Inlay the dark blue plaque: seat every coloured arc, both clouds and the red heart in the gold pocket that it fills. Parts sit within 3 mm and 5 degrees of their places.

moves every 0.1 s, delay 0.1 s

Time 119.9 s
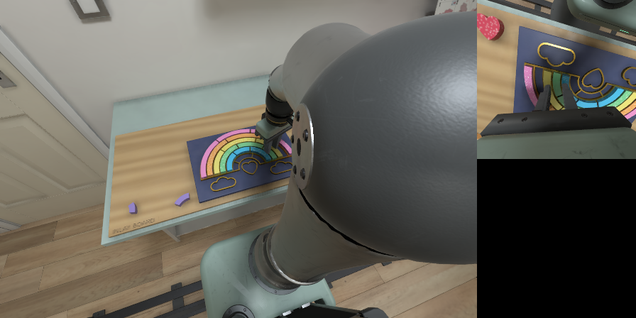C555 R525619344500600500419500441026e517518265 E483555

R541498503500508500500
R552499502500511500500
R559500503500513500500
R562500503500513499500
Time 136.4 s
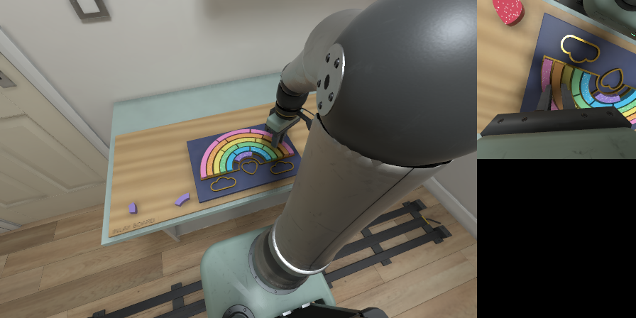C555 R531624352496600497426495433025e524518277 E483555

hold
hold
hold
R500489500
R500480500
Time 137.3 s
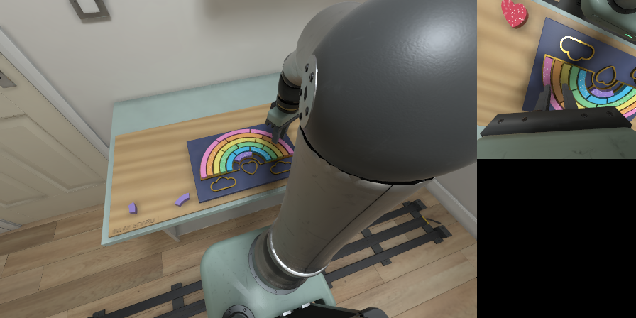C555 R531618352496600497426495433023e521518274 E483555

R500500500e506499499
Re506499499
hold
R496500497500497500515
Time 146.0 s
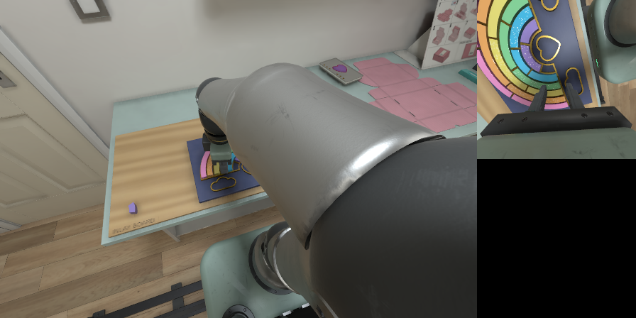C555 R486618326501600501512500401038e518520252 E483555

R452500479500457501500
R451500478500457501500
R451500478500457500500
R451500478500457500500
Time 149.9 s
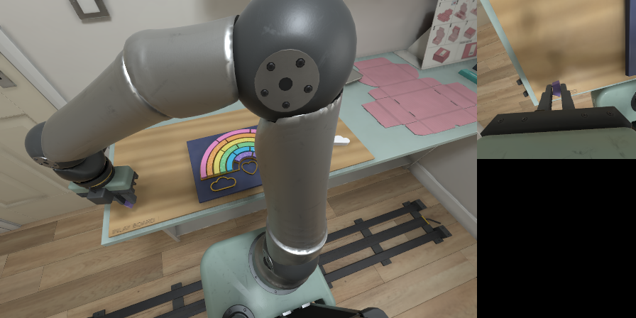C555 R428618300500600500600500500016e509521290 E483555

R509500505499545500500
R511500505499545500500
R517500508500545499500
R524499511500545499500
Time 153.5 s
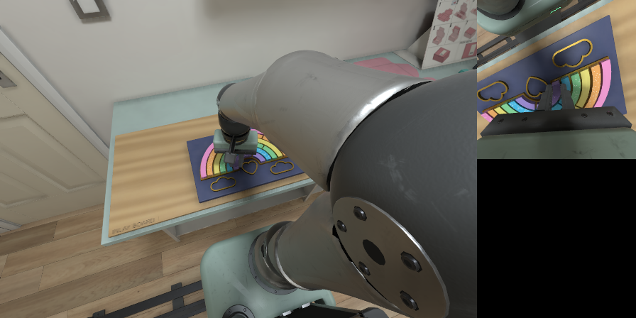C555 R497624332500600500400500505016e522518258 E483555

hold
hold
hold
hold
R500490500
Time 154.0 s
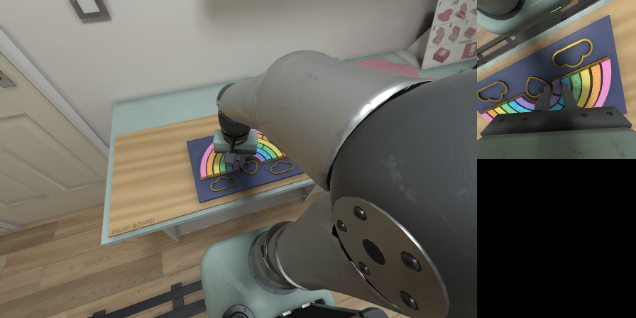C555 R497624332500600500400500505023e522518258 E483555

R501481502500501500533
R506485510500504500500
R512494520500508500500
R519498532500513500500
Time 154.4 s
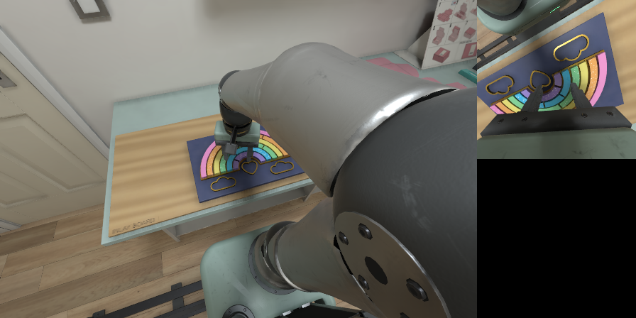C555 R499618335500600500400500510056e522519256 E483555

R525499541500518499500
R529500547500520499500
R530500548500520500500
R530501549501521500500
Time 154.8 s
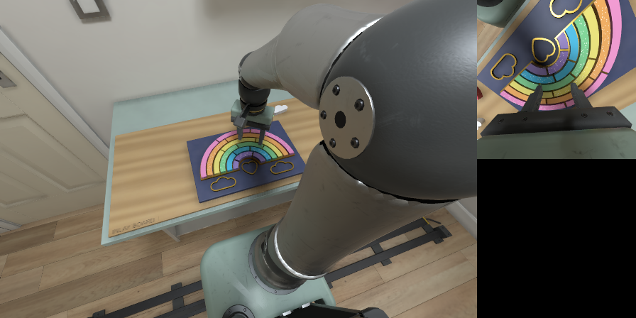C555 R511618353500600500407500536056e523518272 E483555

R531501550501521500500
R530500550500521500500
R531500550500521500500
R530501549501521499500
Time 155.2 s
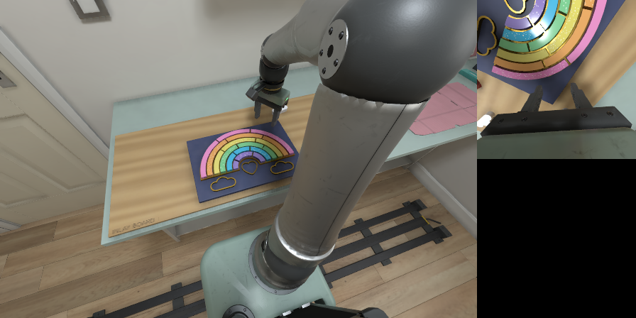C555 R524618375499600499423500564056e529520292 E483555

R529502548501521499500
R526504543501518500500
R522506536501515500500
R515506525501510500500e509512522
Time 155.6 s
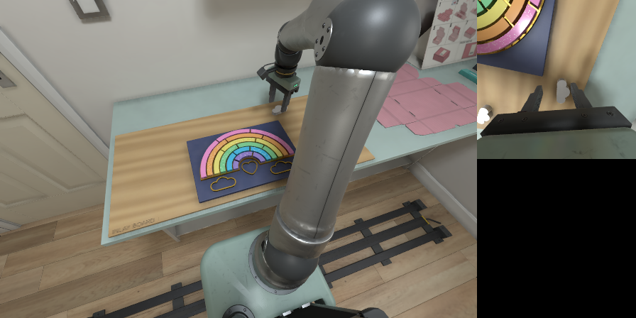C555 R537619395500600500446500584056e534527310 E483555

R508505516501506500500e507508514
R504502507
R501501502500501500500
R500500500
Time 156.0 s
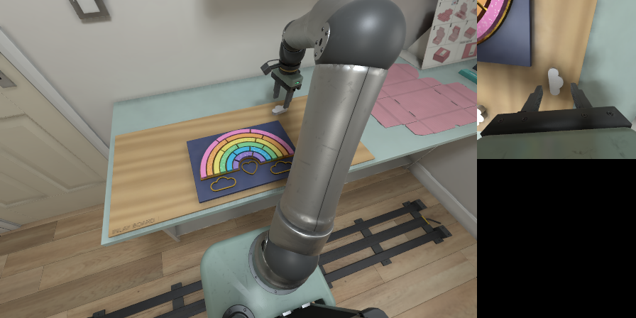C555 R541621401500600500453500588056e537530317 E483555

hold
hold
hold
R500509500
R499518500
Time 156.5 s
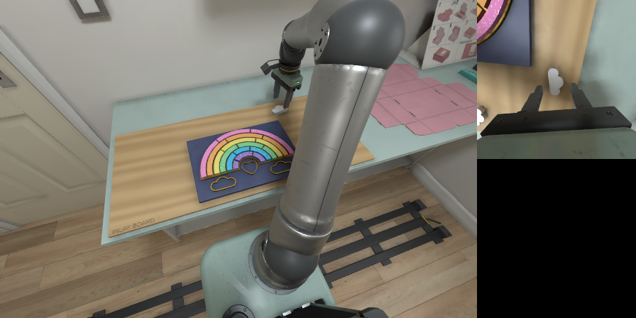C555 R541621401500600500453500588056e537531317 E483555

R499519499
R500514499
R500508500
R500504501
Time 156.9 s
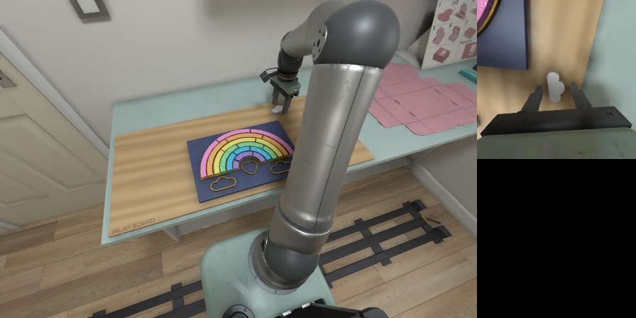C555 R540628401500600500453500588056e538532319 E483555

hold
hold
R500500500500500500460
R500500500500500500460
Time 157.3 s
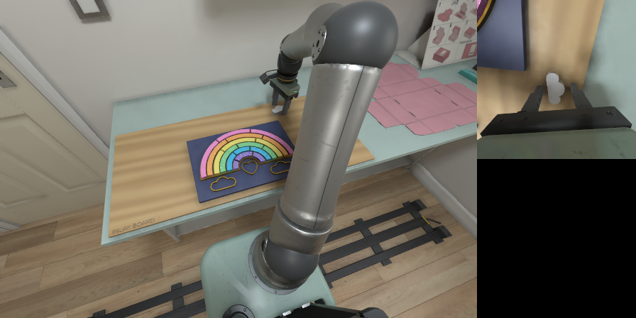C555 R540629401500600500453500588056e538532319 E483555

R500500500500500500460
R500500500500500500490
R500500500500500500490
R500500500500500500490
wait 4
R500487500
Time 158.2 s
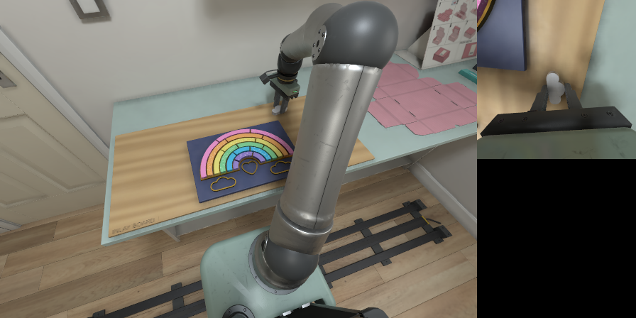C555 R540629401500600500453500588033e538532320 E483555

R499476498
R498477488500501500500
R498485476500502500500
R497489462500503500500
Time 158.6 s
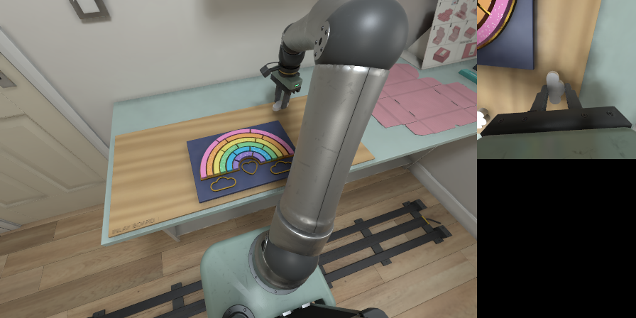C555 R540621398500600500454500589033e537530315 E483555

R496493452500504500500
R495496445500505500500
R495499442499505500500
R494500441499504500500
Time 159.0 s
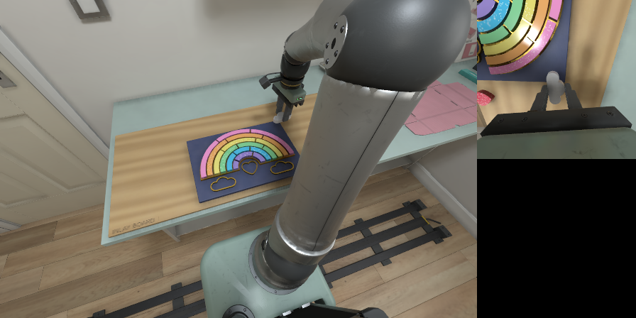C555 R538618376500600501460499592033e532522297 E483555

R494500441499504500500
R495500441499505500500
R495501443499505500500
R495502449499504500500
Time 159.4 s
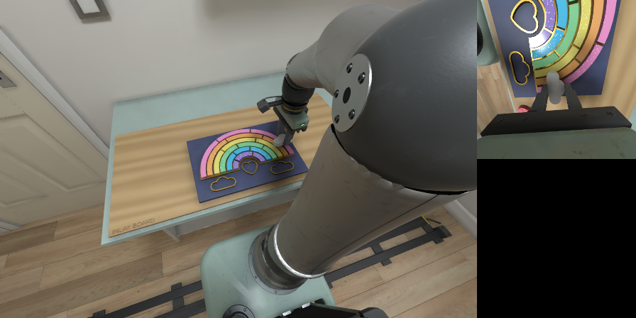C555 R535619349500600501467499594033e526518273 E483555

R496502457499503500500
R497502470499502500500e488504472
R498502482
R499501492500501500500
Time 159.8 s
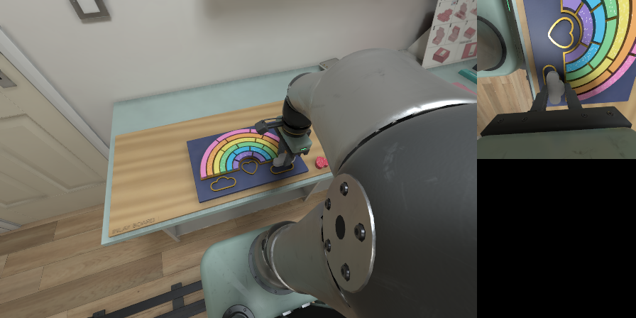C555 R534620333500600500470500596033e520519255 E483555

R500500498
hold
hold
hold
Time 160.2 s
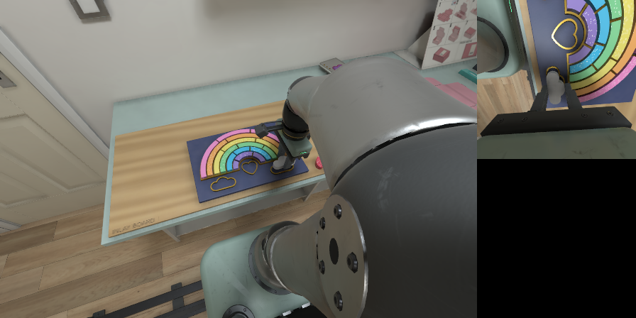C555 R533620332500600500471500596033e519519252 E483555

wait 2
R500506500
R499512499
R499512499
R500508500
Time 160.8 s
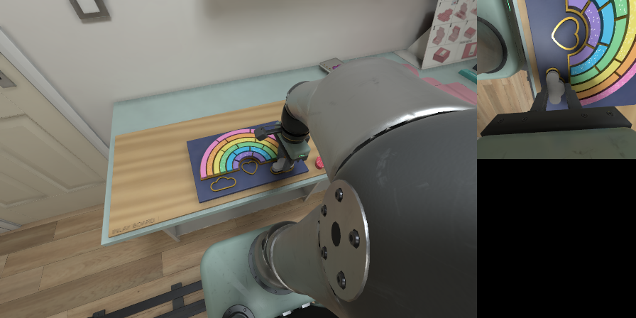C555 R533623331500600500471500596033e519519254 E483555

R500506500
R500505500
hold
hold
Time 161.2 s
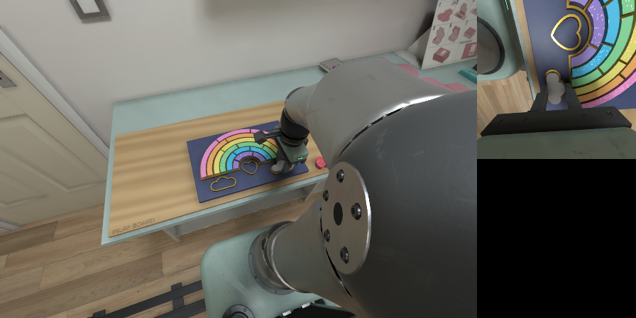C555 R533626331500600500471500596033e520519256 E483555

R500500500500500500510
R500500500500500500506
hold
hold
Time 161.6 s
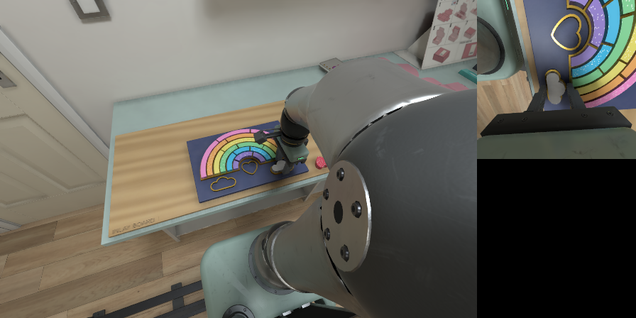C555 R533626331500600500471500596039e520519256 E483555

hold
hold
R500490500
R501480500500500500517
R509482504500502500500
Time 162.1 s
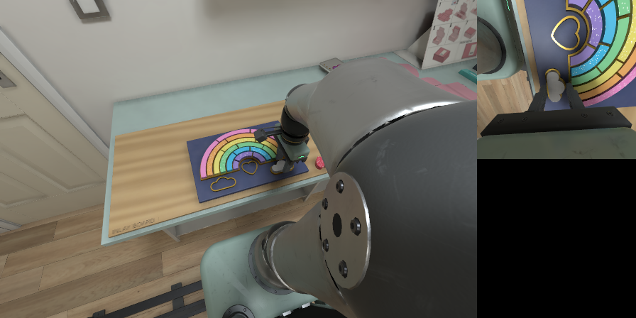C555 R533623331500600500471500596041e520519255 E483555

R519490511500503500500
R530495517499505500500
R538496521500507500500
R543498523500508500500
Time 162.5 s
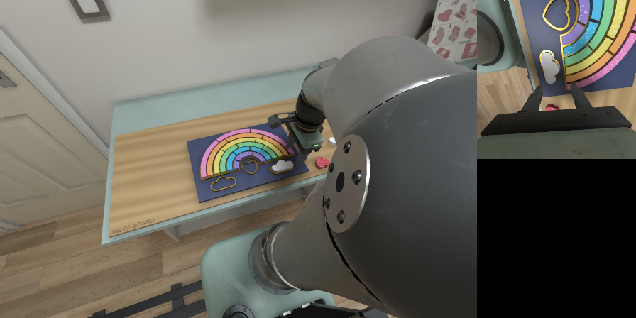C555 R543618337500600500477500597056e521518258 E483555

R546500524500508500500
R547501525500507499500
R547500525500508499500
R546501525500508500500
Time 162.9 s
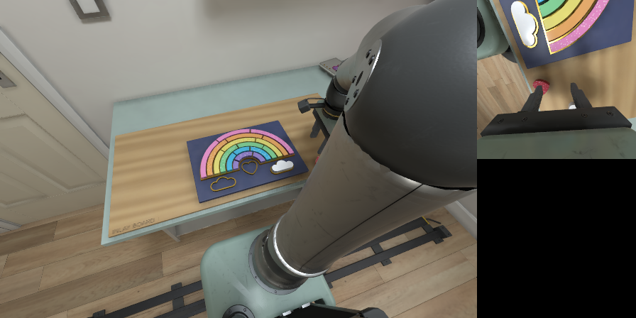C555 R564618348500600500489500599056e528518273 E483555

R545503525501508500500
R540504522501507499500
R533505518500506499500
R523505513500504499500
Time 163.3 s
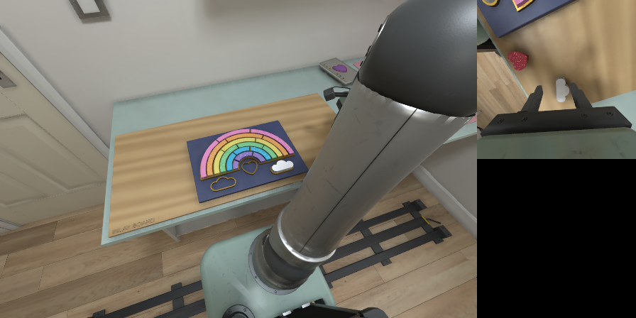C555 R583619358500600500500500600056e538520289 E483555

R515505508
R507503503501501500500
R502501501
hold
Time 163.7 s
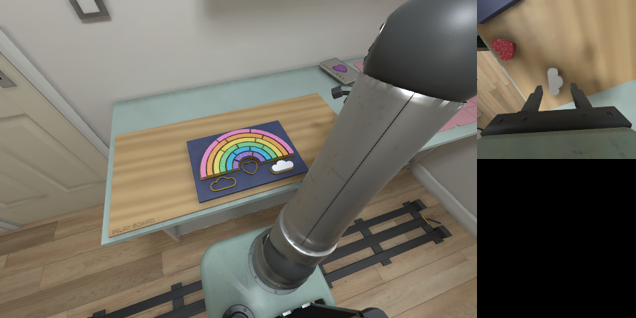C555 R589621361500600500504500600056e542522294 E483555

hold
hold
R498510500
R498519499
R499518499
